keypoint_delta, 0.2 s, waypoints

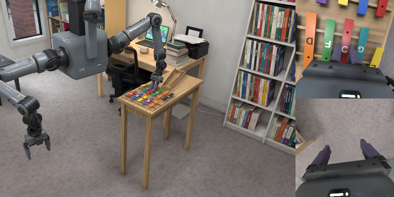R -519 954 1070, 0 100 0, 71 0 70, 94. L 100 984 1908, -25 91 -32, -79 0 62, 24. Base. Camera 1808, 3 49 87, 100 -6 0

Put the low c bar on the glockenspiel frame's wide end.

R500500500 L500488500509500494493500507 B500500500
